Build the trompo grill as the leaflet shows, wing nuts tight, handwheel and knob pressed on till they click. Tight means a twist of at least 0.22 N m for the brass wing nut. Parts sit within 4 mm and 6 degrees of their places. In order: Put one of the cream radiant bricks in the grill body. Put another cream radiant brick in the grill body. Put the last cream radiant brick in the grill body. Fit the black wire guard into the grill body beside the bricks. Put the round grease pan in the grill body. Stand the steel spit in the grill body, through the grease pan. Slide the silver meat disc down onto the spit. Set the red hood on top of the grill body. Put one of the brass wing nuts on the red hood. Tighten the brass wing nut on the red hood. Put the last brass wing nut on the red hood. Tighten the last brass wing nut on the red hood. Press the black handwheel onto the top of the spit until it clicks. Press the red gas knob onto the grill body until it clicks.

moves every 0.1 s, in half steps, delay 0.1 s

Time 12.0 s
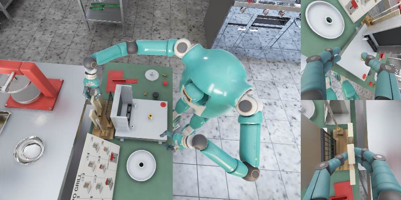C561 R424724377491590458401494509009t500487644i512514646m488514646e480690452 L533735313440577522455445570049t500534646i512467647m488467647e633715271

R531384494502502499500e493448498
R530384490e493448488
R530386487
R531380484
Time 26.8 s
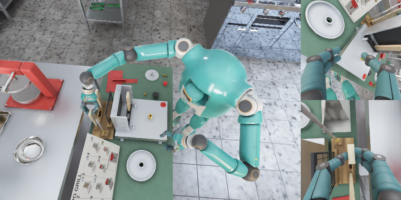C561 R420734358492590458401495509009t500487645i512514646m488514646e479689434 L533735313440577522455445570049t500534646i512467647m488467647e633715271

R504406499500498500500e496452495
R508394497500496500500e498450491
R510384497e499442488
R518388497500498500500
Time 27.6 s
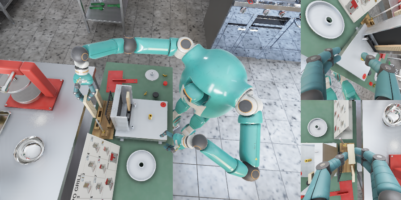C561 R427687356493590458400494506009t500487645i512514646m488514646e479666429 L533736313440577522455445570049t500534646i512467647m488467647e633715271

R552394493
R562400492501498502500
R574408491500498503500e510456503
R585422493e509464511
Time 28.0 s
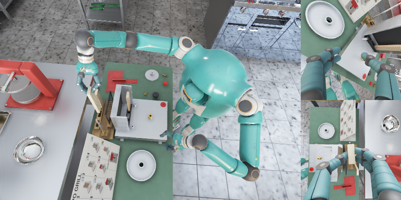C561 R441665354492590457400493503009t500487645i512514646m488514646e481656428 L533736313440577522455445570049t500534646i512467647m488467647e633715271

R594438494501498502500e507472512
R605464495501498502500e505478529
R610492499501502502500e502492542
R601528510498504501500
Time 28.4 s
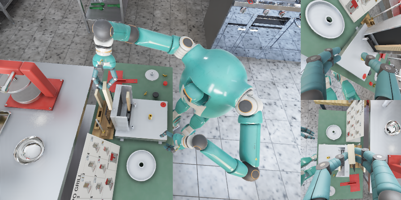C561 R463656353490590458400491504009t500487645i512514646m488514646e482651434 L533736313440577522455444570049t500534646i512467647m488467647e633715271

R586566520500504500500t500528484m500477488
R560592525500504500500
R538606526500504500500
R521612527500504500500
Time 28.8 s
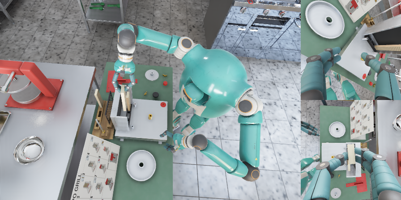C561 R477674358488590458401490507009t500487645i512514646m488514646e480660447 L533736313440577522455444570049t500534646i512467647m488467647e633715271

R509614528500504500500
R501612527499504498500
R496612528499504498500
R495606526
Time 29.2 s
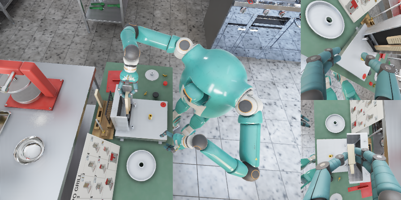C561 R478699364487590458401490510009t500487645i512514646m488514646e482670460 L533735313440577522455444570049t500534646i512467647m488467647e633715271

R493594523500502500500
R493572518
R494550512
R498524507
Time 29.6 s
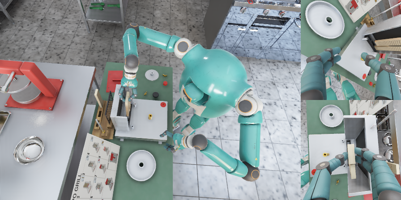C561 R476716368486590458401490511009t500487645i512514646m488514646e484675467 L533735313440577522455445570049t500534646i512467647m488467647e633715271

hold
hold
hold
hold
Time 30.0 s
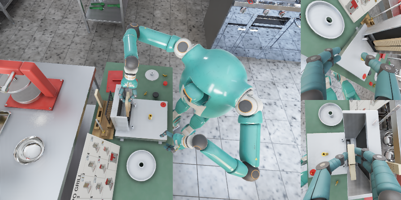C561 R476717369486590458401490511009t500487645i512514646m488514646e484676467 L533736313440577522455445570049t500534646i512467647m488467647e633715271

hold
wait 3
R502508499
R503516498498502501500
R503516498
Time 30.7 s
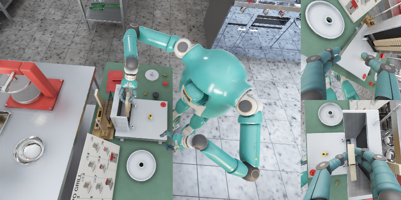C561 R477719368486589458401490511009t500487645i512514646m488514646e484677467 L533736313440577522455445570049t500534646i512467647m488467647e633715271

R502512499
R500514500
R500514500
hold
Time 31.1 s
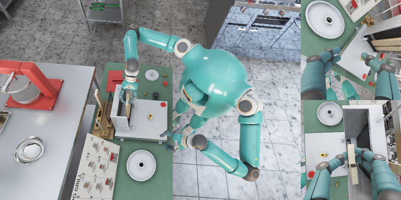C561 R477722368485589457401489512009t500487645i512514646m488514646e484678467 L533736313440577522455445570049t500534646i512467647m488467647e633715271

hold
hold
R500504500500500510500
R501512502502500519500
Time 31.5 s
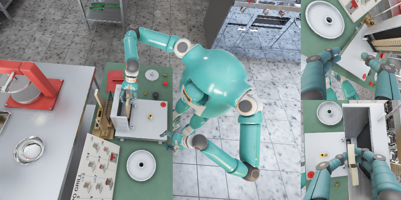C561 R477723368483589457402487512009t500487645i512514646m488514646e484678467 L533735313440577522455445570049t500534646i512467647m488467647e633715271

R503514500503500523500
R503514500502500526500
R502512499501500524500t500527486i500474487
R502510499501500522500
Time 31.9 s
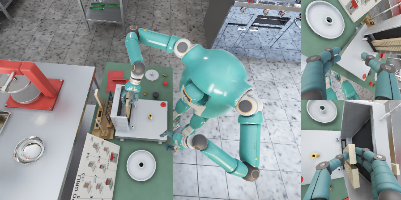C561 R477725368468585458405470511009t500489644i512516647m488514646e483680466 L533736313440577522455445570049t500534646i512467647m488467647e633715271

R501508502503500513500t500525487i500472486m500475487
R498502501
hold
Ri500471484m500475486
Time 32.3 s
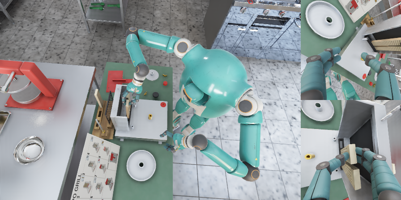C561 R477726368464584459407466511009t500489644i512516648m488515647e483681465 L533736313440577522455445570049t500534646i512467647m488467647e633715271

Rt500519491i500477489m500481490
Rt500507497i500492497m500493497
Rt500499500i500501500m500501500
Rt500498500i500502500m500502500
R500500500t500497500i500503500m500503500
Rt500496500i500503500m500503500
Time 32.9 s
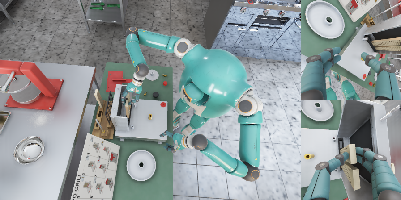C561 R477726368464584459407465511015t500487644i512519648m488517647e483681465 L533736313440577522455445570049t500534646i512467647m488467647e633715271

Rt500494501i500503499m500503500
Rt500494501i500501499
Ri500499499
hold
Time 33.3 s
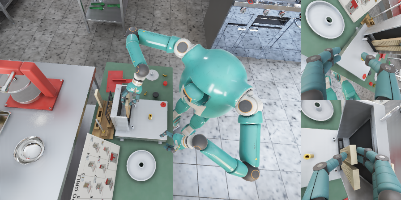C561 R477726368463584459407465511023t500481645i512522647m488520647e483681465 L533736313440577522455445570049t500534646i512467647m488467647e633715271

R500498500
R500484500
R500466500
R500456500
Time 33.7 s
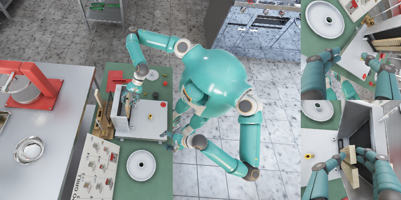C561 R477723368463584459407465511024t500479645i512521647m488521647e483679465 L533736313440577522455445570049t500534646i512467647m488467647e633715271

R501456502
R501462502
R500472500
R500486500
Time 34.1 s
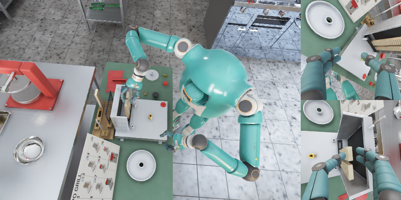C561 R477715368463584459407465511024t500479645i512521647m488521647e483676464 L533736313440577522455445570049t500534646i512467647m488467647e633715271

hold
hold
hold
hold
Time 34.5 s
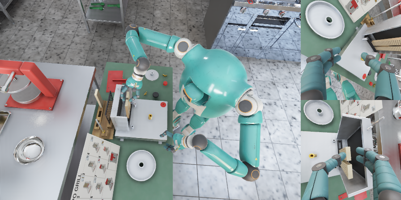C561 R477714368463584459407465511024t500479645i512521647m488521647e483675464 L533736313440577522455445570049t500534646i512467647m488467647e633715271

hold
R499502498
hold
hold
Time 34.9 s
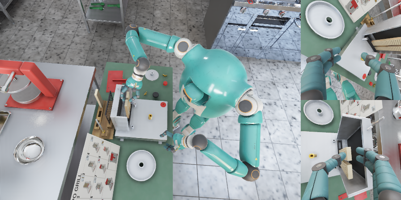C561 R477714368463584459407465511024t500479645i512521647m488521647e483676464 L533736313440577522455445570049t500534646i512467647m488467647e633715271

hold
hold
R483476501499502496500t500496500i500503499m500503499
R458454502500504490500
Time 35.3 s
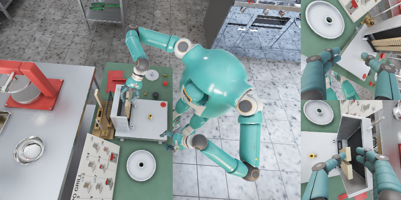C561 R476713368464584459407466512025t500479645i512521647m488521647e483675464 L533736313440577522455445570049t500534646i512467647m488467647e633715271

R429454509498506484500m500503500
R406472519499506478500i500502500
R393492532499502476500
R392510543497498477500
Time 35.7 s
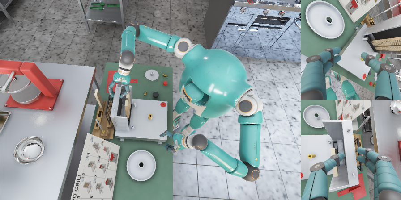C561 R457706372476588460403480515031t500476645i512524646m488524647e484673467 L533735313440577522455445570049t500534646i512467647m488467647e633715271

R397528554497496480500e507506515
R407542559498494484500
R418556563498494491500
R430568566499494496500
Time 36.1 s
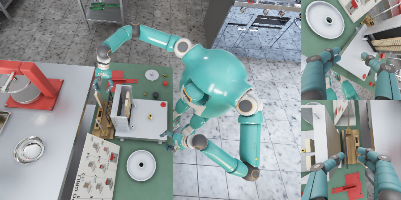C561 R437715385489590458401493511031t500475645i512524646m488524647e485676470 L533736313440577522455445570049t500534646i512467647m488467647e633715271

R440566566500494497500
R451558561500496497500
R463548546500498500500
R473534534500498500500
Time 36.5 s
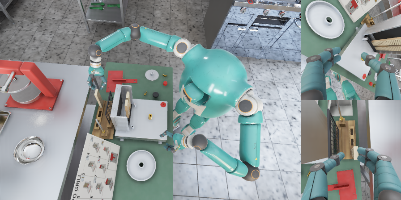C561 R426728398492590458400495508031t500475645i512524646m488524647e486681472 L533736313440577522455445570049t500534646i512467647m488467647e633715271

R486518518
hold
hold
hold
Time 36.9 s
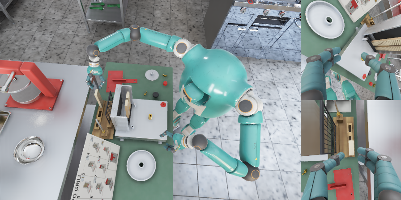C561 R424730400492590458400495508031t500475645i512524646m488524647e486682472 L533735313440577522455445570049t500534646i512467647m488467647e633715271

hold
R498514494t500499500m500499499
R496528488500502500500t500504499i500496499m500495499
R495532486t500502500i500498500m500498500
R495526486t500507499i500495499m500495499
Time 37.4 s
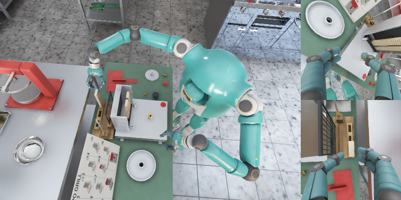C561 R423734398492590458400495508028t500477645i512522646m488522646e485684470 L533736313440577522455445570049t500534646i512467647m488467647e633715271

R497524487t500500501i500500501m500501501
R497522490
R498514494t500497501
Ri500501500m500501500
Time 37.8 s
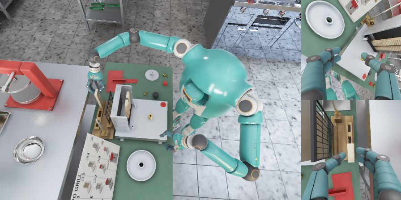C561 R423739396492590458400495508026t500478645i512521647m488521647e485687468 L533736313440577522455445570049t500534646i512467647m488467647e633715271

hold
Rt500504500i500495500m500495500
Rt500505500
Rt500505500i500495500m500495500
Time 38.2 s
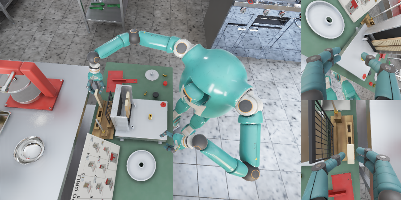C561 R423740396492590458400495508022t500480645i512519647m488519647e485687468 L533735313440577522455445570049t500534646i512467647m488467647e633715271

Rt500505500i500494500m500494500
Rt500505500i500494500m500494500
Rt500505500m500494500
Rt500501500i500499500m500499500
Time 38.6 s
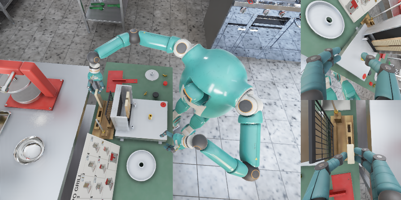C561 R423739396492590458400495508013t500484646i512514647m488514648e485687468 L533735313440577522455445570049t500534646i512467647m488467647e633715271

Rt500512495i500491496m500491496
Rt500523488i500482491m500482491
R500500500t500531481i500476487m500476487
Rt500529482i500477488
Rt500529483i500477489m500476488
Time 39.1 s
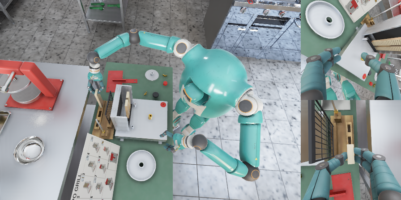C561 R423740396492590458400495508009t500486645i512513646m488513646e485687468 L533736313440577522455445570049t500534646i512467647m488467647e633715271

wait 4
R500496500
hold
hold
hold
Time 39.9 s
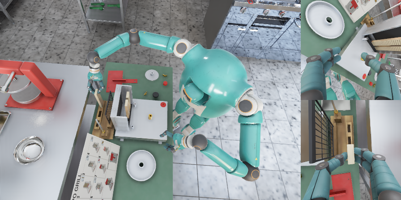C561 R423739396492590458400495508009t500486645i512513646m488513646e485687468 L533735313440577522455445570049t500534646i512467647m488467647e633715271

R500474500
R503446498
R509422485e496462498
R515414471
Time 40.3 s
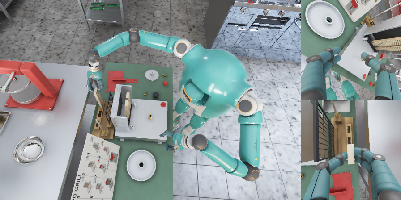C561 R423732395492590458400495509009t500486645i512513646m488513646e484682468 L533735313440577522455445570049t500534646i512467647m488467647e633715271

R519402463
R522394460501502502500
R525392460
R526392462
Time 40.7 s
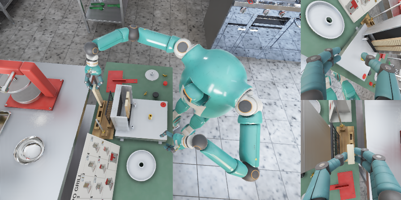C561 R427710387491590458401494510009t500486645i512513646m488513646e482674463 L533735313440577522455445570049t500534646i512467647m488467647e633715270

R528392464
R530392464500502500500
R536394465
R544396466e499452463
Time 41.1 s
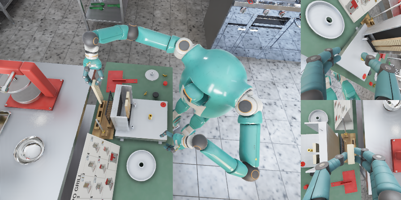C561 R434687379491590458401495511009t500486645i512513646m488513646e481666454 L533736313440577522455445570049t500534646i512467647m488467647e633715271

R554402466500502503500e502452470
R563408464e503456468
R572426462e502466470
R585434460498500501500
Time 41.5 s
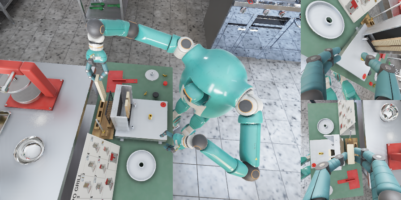C561 R446666371489590458401494512009t500486645i512513646m488513646e481656448 L533736313440577522455445570049t500534646i512467647m488467647e633715271

R596454461500502503500
R604470461
R606498461501500502500
R605520462
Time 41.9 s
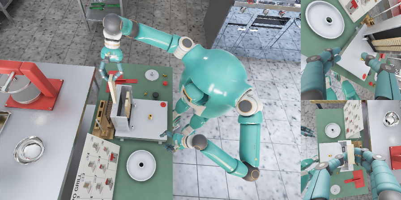C561 R468657362487590458401492513009t500486645i512513646m488513646e482653443 L533735313440577522455445570049t500534646i512467647m488467647e633715271

R596546467498500501500
R583568474
R563588480
R539602485500500500500e493538510
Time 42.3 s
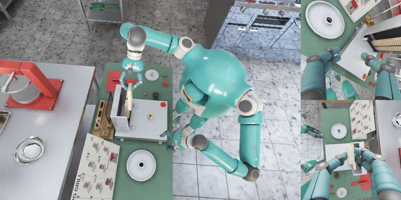C561 R488669356486589457401490513009t500486645i512513646m488513646e480658442 L533736313440577522455445570049t500534646i512467647m488467647e633715271

R513612490e493546520
R489612496500498500500e494552528
R469612499e496556531
R454602500
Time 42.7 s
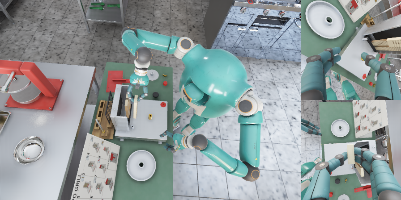C561 R489693354486589458401490512009t500486645i512513646m488513646e479669447 L533736313440577522455444570049t500534646i512467647m488467647e633715271

R450592501498498501500
R448584502
R458562502
R470542500
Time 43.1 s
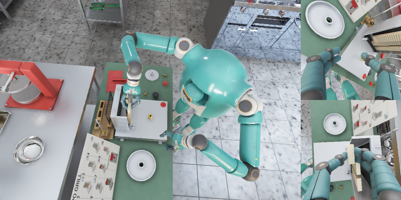C561 R478713354486589457401490511009t500486645i512513646m488513646e479678452 L533736313440577522455445570049t500534646i512467647m488467647e633715271

R484520499
hold
hold
R501498502
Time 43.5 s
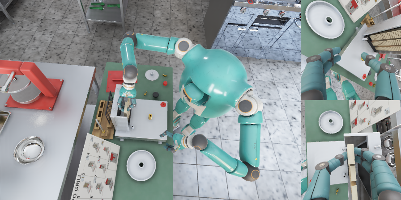C561 R475717354486589457401489511009t500486645i512513646m488513646e479679452 L533735313440577522455445570049t500534646i512467647m488467647e633715271

hold
hold
hold
hold
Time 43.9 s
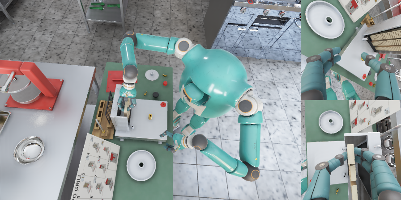C561 R475717354485589457401489511009t500486645i512513646m488513646e479679452 L533736313440577522455445570049t500534646i512467647m488467647e633715271

hold
R500510500499500498500
R502518499499498496500
R502522499
R500518500
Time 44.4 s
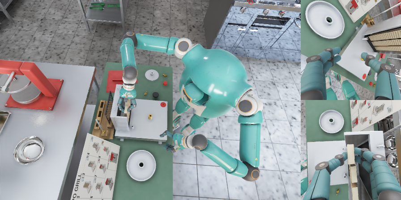C561 R475720354487589456401491510009t500486644i512513646m488513646e480681453 L533736313440577522455445570049t500534646i512467647m488467647e633715271

R500512500
Rt500528484i500476488
hold
hold
R501496502
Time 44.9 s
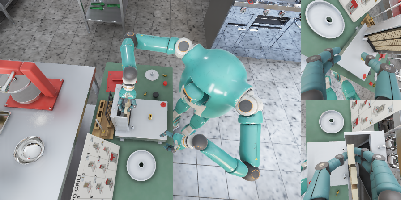C561 R475720354487589456401491510009t500487644i512513646m488513646e480681453 L533736313440577522455445570049t500534646i512467647m488467647e633715271

R501484502
R500482500
hold
hold
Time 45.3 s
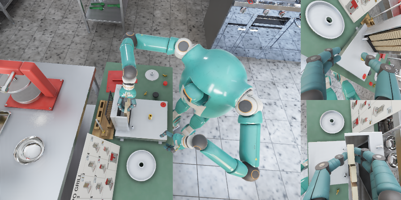C561 R476718354488589457401491510009t500486644i512513646m488513646e479680452 L533735313440577522455445570049t500534646i512467647m488467647e633715271

hold
hold
hold
hold
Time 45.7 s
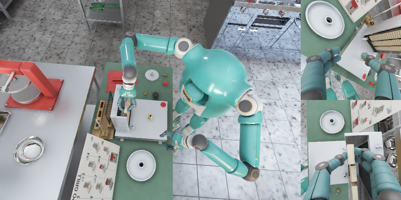C561 R475718354488589457401491510009t500486644i512513646m488513646e479680452 L533735313440577522455445570049t500534646i512467647m488467647e633715271

R500500500
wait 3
R500508500501500502500
R500516500
R500518500501500502500
R500516500
